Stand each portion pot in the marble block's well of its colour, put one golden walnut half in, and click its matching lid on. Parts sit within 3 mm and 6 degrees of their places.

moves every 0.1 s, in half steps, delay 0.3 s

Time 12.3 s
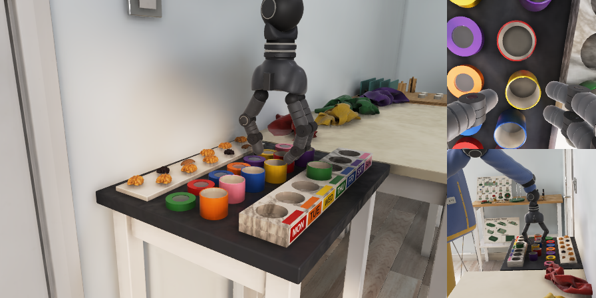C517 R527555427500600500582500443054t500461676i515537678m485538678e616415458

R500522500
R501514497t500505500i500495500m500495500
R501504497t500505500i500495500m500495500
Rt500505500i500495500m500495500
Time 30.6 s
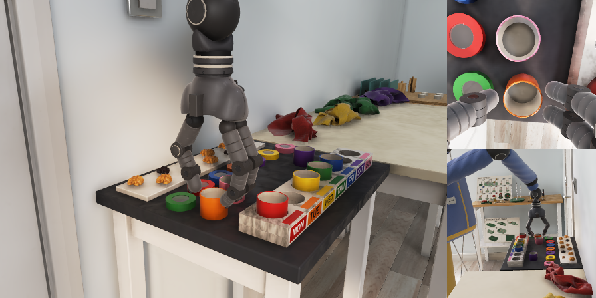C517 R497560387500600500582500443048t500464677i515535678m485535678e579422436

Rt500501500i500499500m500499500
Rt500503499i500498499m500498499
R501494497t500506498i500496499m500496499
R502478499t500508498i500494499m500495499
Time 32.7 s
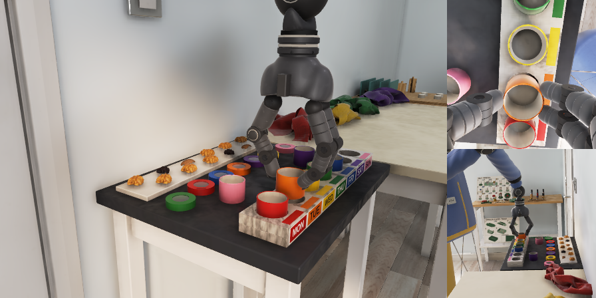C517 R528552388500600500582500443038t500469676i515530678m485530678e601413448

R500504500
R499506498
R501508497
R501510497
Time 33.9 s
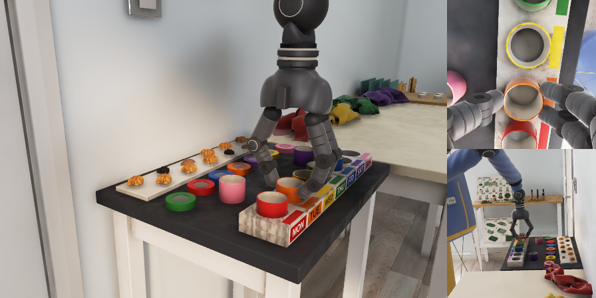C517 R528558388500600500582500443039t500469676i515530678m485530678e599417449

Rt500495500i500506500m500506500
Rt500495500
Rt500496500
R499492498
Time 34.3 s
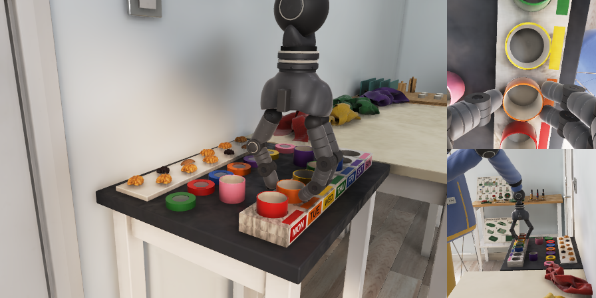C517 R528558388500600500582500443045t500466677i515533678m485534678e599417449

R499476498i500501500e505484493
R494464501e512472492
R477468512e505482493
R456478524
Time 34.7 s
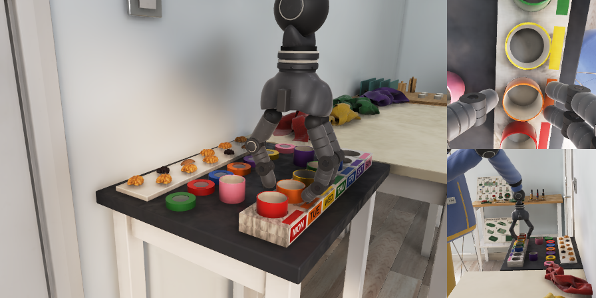C517 R528557388500600500582500443053t500461677i515537678m485538678e599415448

R438490536
R423498543
R423502543
R434506538
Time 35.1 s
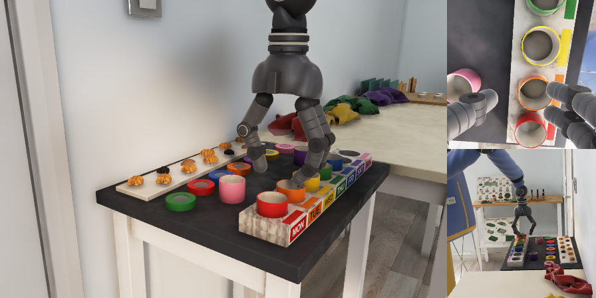C517 R521551392500600500582500443054t500461677i515537678m485538678e598413446

R455516525e472516489
R475520513
R492512502
R499502498
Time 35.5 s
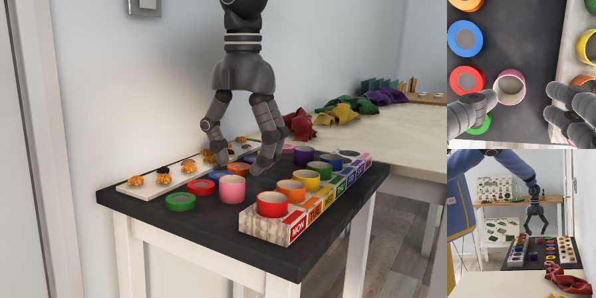C517 R506553402501600499582499443054t500461677i515537678m485538678e592417444

hold
hold
R503506496
R504514495
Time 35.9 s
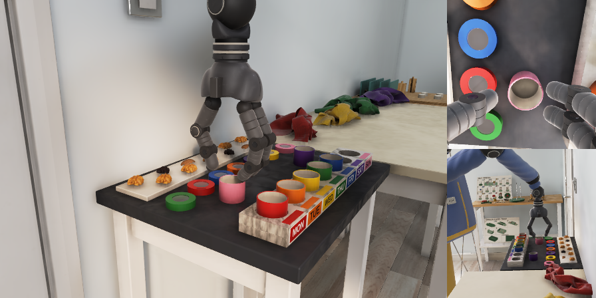C517 R504555403500600500582500443054t500461677i515537678m485538678e591417444

R503518496
R503520496t500504500i500496500m500496500
R501516497t500505500i500495500m500495500
R500510496t500505500i500495500m500495500
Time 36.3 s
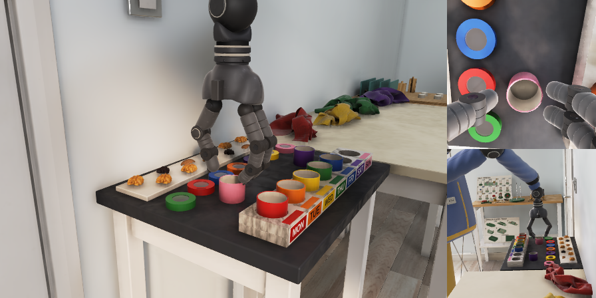C517 R504557403500600500582500443054t500461677i515537678m485538678e590419444

Rt500505500i500495500m500495500
Rt500505500i500495500m500495500
R499498498t500501500i500499500m500499500
Rt500504499i500497499m500497499
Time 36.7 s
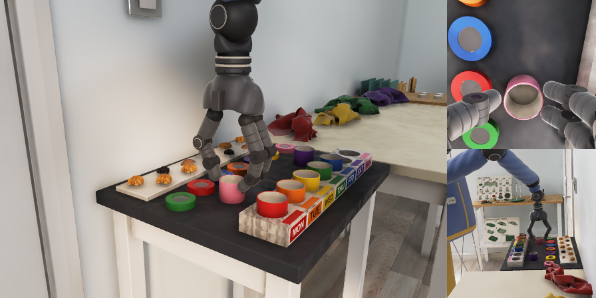C517 R505561403500600500582500443044t500466677i515533678m485533678e590421445

R500494500t500507498i500495499m500495499
R503472501t500508498
R512448505t500509498i500493499m500494499
R532434519m500493499
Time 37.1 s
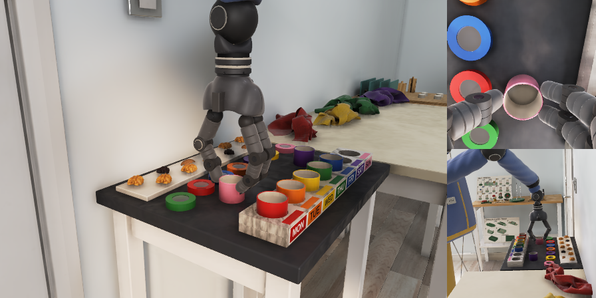C517 R505561403500600500582500443039t500469676i515531678m485531678e590421445

R554434535m500493498e568454519
R573452551i500493498e582462528
R583472557e588478536
R586488559e589490538
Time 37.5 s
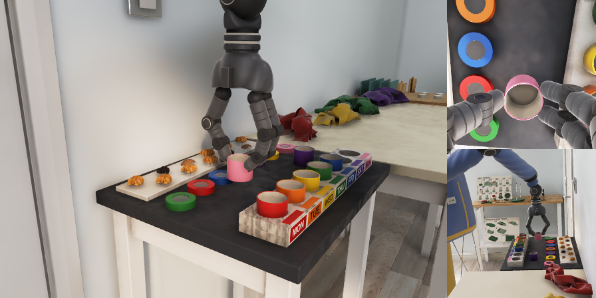C517 R512548407499600500582501443038t500469676i515530678m485530678e600412447

R586496559e588494536
R586498559e589498533
R586496559e590500531
R586498559e592500527
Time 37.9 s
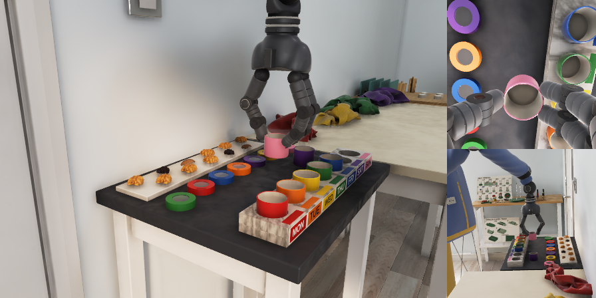C517 R531545421499600500582501443038t500469677i515530678m485530678e621408456

R587498561e592502523
R589498560e593504520
R588498558e594506517
R584508558e589512516
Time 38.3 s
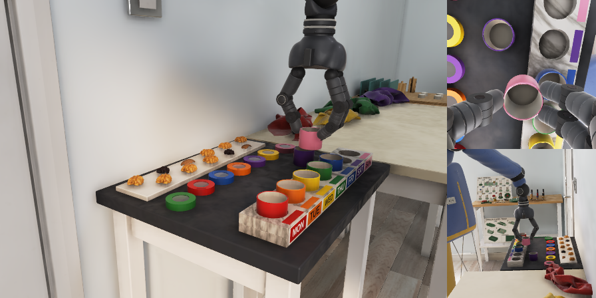C517 R550545435499600500582500443038t500469677i515530678m485530678e643407462

R575518551e578522516
R553530534e552544523
R527536518e528560528
R508522507e510544520
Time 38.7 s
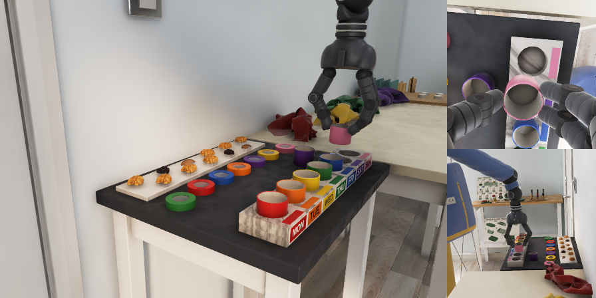C517 R571548449499600499582500443038t500469677i515530678m485530678e664410466

R500504500
R500496496502500499500
hold
hold
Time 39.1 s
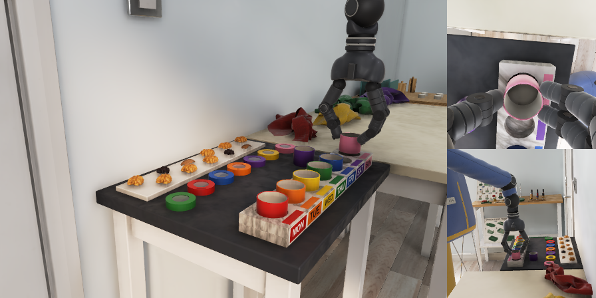C517 R573552451500600500582500443038t500469677i515530678m485530678e668418469

hold
R499500498
R497502499
R497506499
R499508498
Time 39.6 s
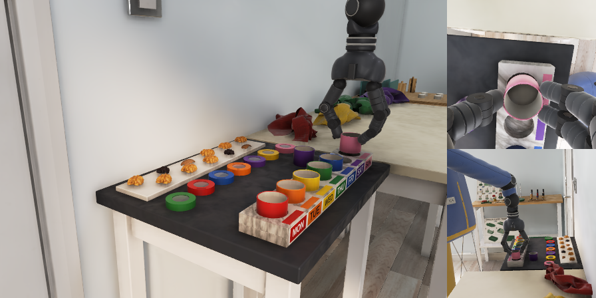C517 R573552451500600500582500443038t500469677i515530678m485530678e667417469

R501508497
R501508497
R498508496
R498508496
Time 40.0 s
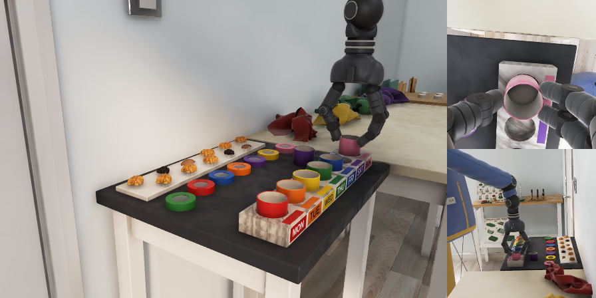C517 R573554451500600500582500443038t500469677i515530678m485530678e667419470

R499508498t500508498i500494499m500495499
R501506497t500503499i500497499m500498499
R501504497t500499500i500501500m500501500
Rt500498500i500502500m500502500
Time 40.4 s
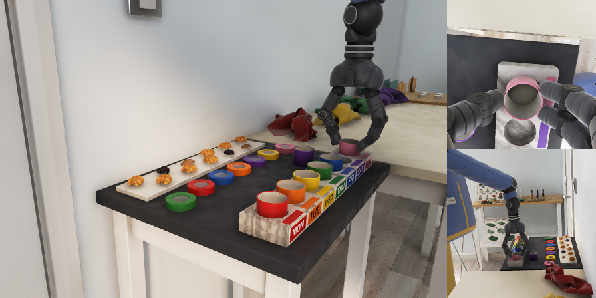C517 R572557451500600500582500443038t500469677i515530678m485530678e666420471

Rt500497500i500503500m500503500
Rt500496500i500504500m500504500
Rt500494500i500506500m500506500
Rm500504500
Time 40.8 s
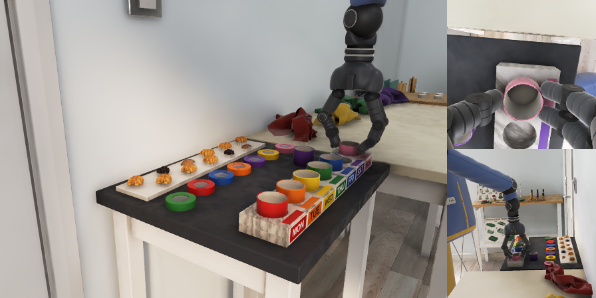C517 R573558451500600500582500443041t500467677i515531678m485532678e666421471

hold
R498486496
R496470497
R486464498
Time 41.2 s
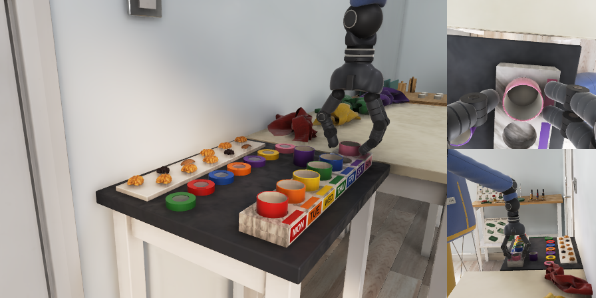C517 R573558451500600500582500443053t500461677i515537678m485537678e666421471

R468472498
R444484499e450492494
R422492501e429496493
R416498502e424506496
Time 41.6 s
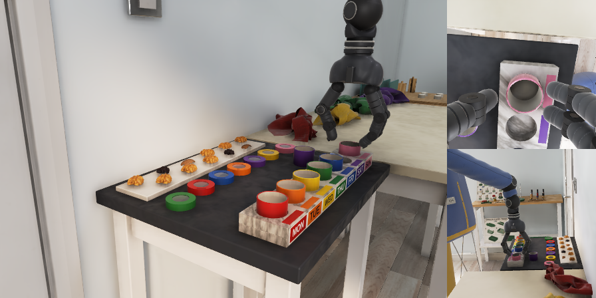C517 R570552451500600500582500443054t500461677i515538678m485537678e664418470

R420504502e427512497
R442512500
R466520499
R486516498
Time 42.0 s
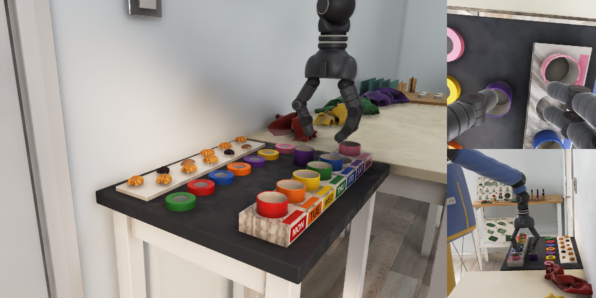C517 R554552452501600500582499443054t500461677i515538678m485537678e647418468

hold
hold
hold
hold
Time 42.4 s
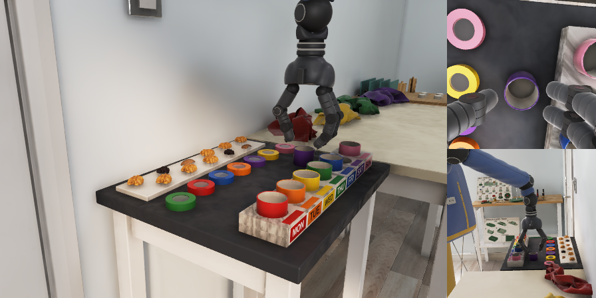C517 R547555453500600500582500443054t500461677i515538678m485537678e643420468

R497512499
R497526499t500504500i500496500m500496500
R498528496t500505500i500495500
R500520496t500505500i500495500m500495500
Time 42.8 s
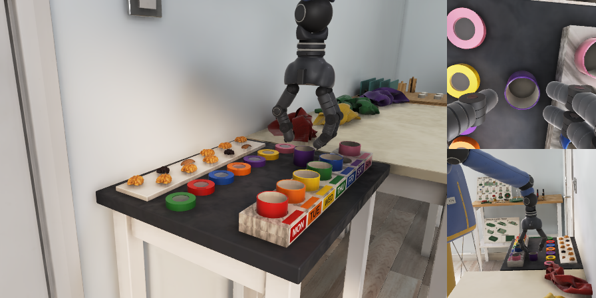C517 R547556452500600500582500443054t500461677i515538678m485537678e642421468

R501510497t500505500i500495500m500495500
Rt500505500i500495500m500496500
Rt500501500i500499500m500500501
Rt500503499i500498500m500498500
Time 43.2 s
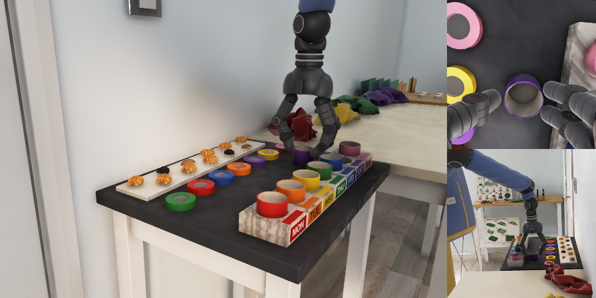C517 R547561453500600500582500443044t500466677i515533678m485533678e641424469

R498494496t500506498i500496499m500495499
R502476495t500508497i500494498m500494498
R509456491t500507498e516472492
R524446477t500508498i500493498m500494498
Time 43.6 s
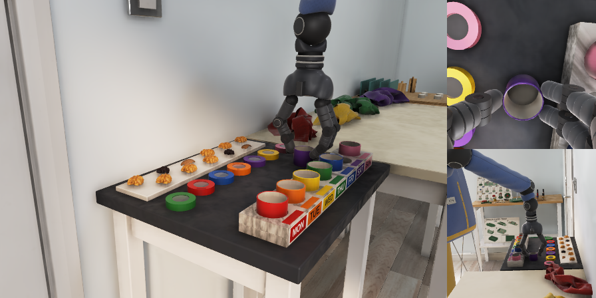C517 R547562453500600500582500443040t500468677i515531678m485531678e641424469

R541450461m500494499
R557470449
R562490446
R549506455e529502503
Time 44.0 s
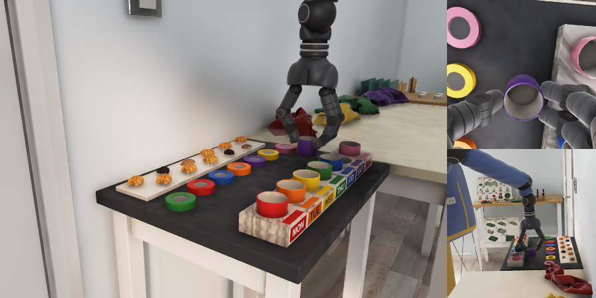C517 R551553449500600500582500443038t500469676i515530678m485530678e648417468

R532514470
R512510485
R504502494
hold
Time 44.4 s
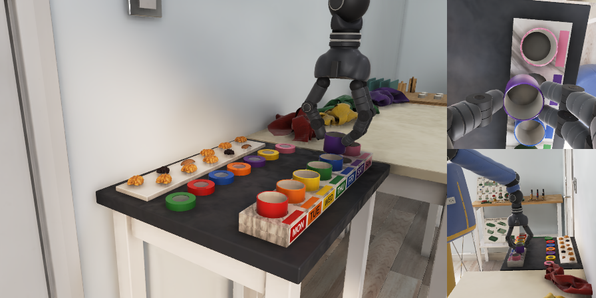C517 R563551439499600501582501443038t500469676i515530678m485530678e655417468

hold
R499498498
R499502498
R500506496
R500508496
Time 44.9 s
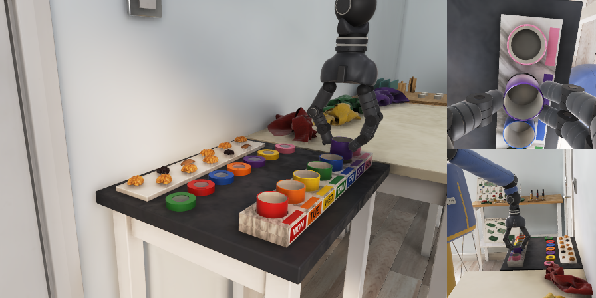C517 R564553438500600500582500443038t500469676i515530678m485530678e655417468

R499508498
R499508498
R499508498
R499508498
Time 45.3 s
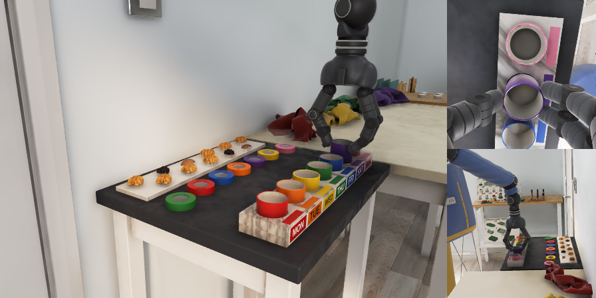C517 R564554438500600500582500443038t500469676i515530678m485530678e654418469

R499508498
R500508496t500505499i500496499m500496499
R500506496t500501500i500499500m500499500
Rt500499500i500501500m500501500
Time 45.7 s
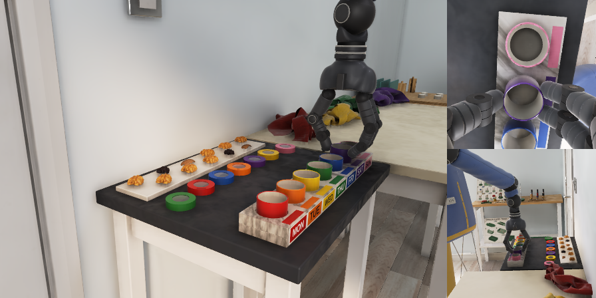C517 R564557438500600500582500443038t500469676i515530678m485530678e653420470

R499500498t500498500i500503500m500503500
Rt500497500i500504500m500504500
Rt500495500i500505500m500506500
Rt500495500i500504500
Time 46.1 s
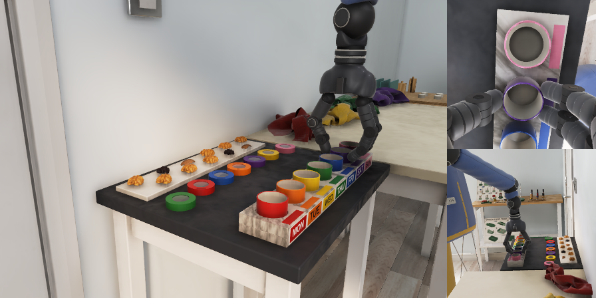C517 R564558438500600500582500443041t500468676i515531678m485531678e653421470

Ri500503500
Rt500497500i500503500m500502500
Rt500489504i500511503m500511503
Rt500471506i500523504m500523504
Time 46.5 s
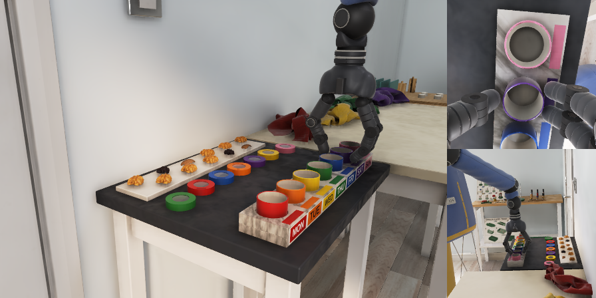C517 R564559438500600500582500443051t500462676i515536678m485537678e653421470

Rt500459503i500541502m500541502
Rt500463498i500541498m500540498
Rt500475495i500526497m500526497
Ri500514496m500514496
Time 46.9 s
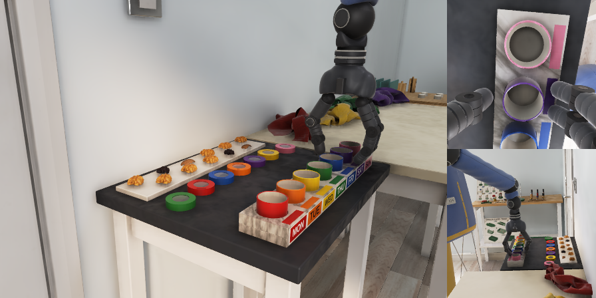C517 R564559438500600500582500443088t500442682i515553682m485553682e653421470

Rt500493497i500506498
hold
R501496497t500504499i500495499m500495499
R499492498t500512500i500488500m500488500
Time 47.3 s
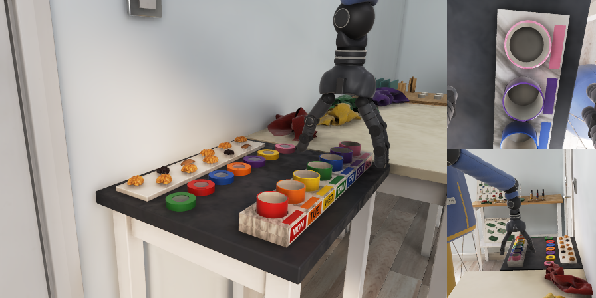C517 R564558438500600500582500443152t500411678i515588679m485588679e653421470

R498490496t500512500i500489500m500488500
R495488496t500510500i500489500m500489500
R495486496t500507500i500489500m500489500
R491484496t500506500i500489500m500489500
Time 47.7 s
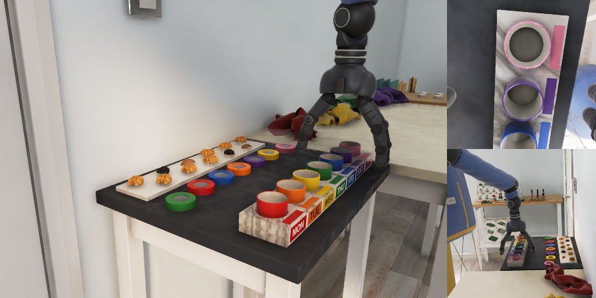C517 R564558438500600500582500443140t500417677i515581678m485580678e653421470

R488486495t500506500i500489500m500489500
R486488494500502500500t500506500i500489500m500489500e488492495
R481488494t500507500i500489500m500489500
R478488493t500508500i500489500m500489500
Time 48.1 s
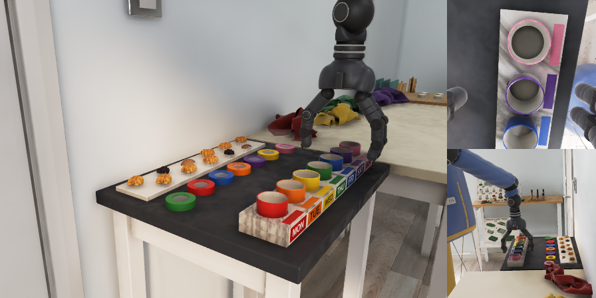C517 R562555438500600500582500443118t500427677i515568678m485567678e652419469

R476492492t500509500i500488500m500488500
R476494492500502500500t500509499i500488496m500488495
R473494491t500509500i500488491m500488490
R473496491t500509499i500488484m500487483
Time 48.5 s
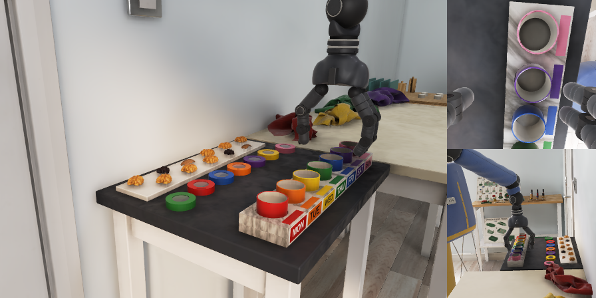C517 R558553437500600500582500443096t500436677i515554678m485554678e648417468

R473498491t500509500i500490486m500493489
R473498491500502500500t500511493i500496493m500497493
R473498491t500512488i500498497m500498497
R473498491t500512484
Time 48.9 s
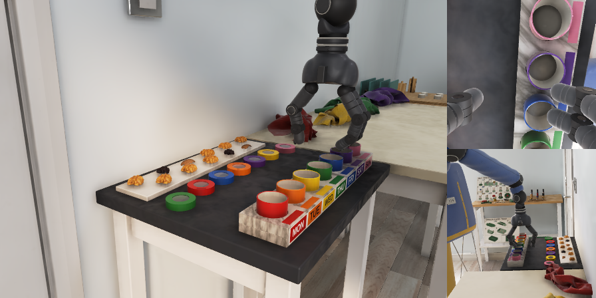C517 R552553436500600500581500442067t500447677i515537666m485536665e642418467

R472498489501502502500t500508494i500498498e474500493
R468498489t500498504i500501499
R461496489500502500500t500499501i500501500
R453498486500502500500t500502496i500500501
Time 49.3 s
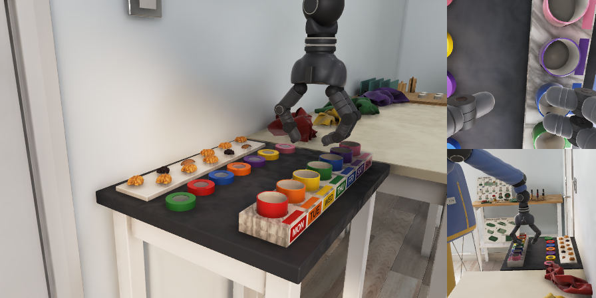C517 R546553434500600500581500441048t500463663i515533661m485534660e636418466

R444498483502504499500t500503497i500498500m500498500
R437498483t500501497i500499500m500500499
R435498482501502502500t500500498m500501500
R435498482501504502500t500501497i500501500m500501500e444508482
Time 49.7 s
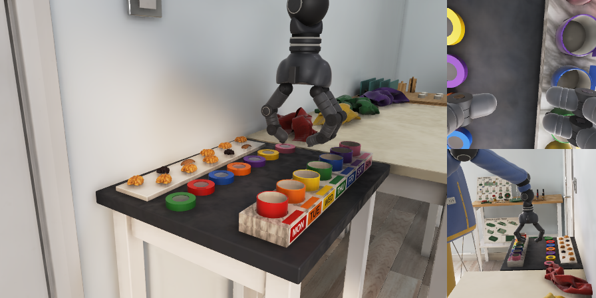C517 R537553432500600500580500439047t500463662i515534660m485533660e626419463

R434498480t500501498e439506477
R428496478501504502500e439510477
R425498480e438514475
R422498479500504500500e435518473
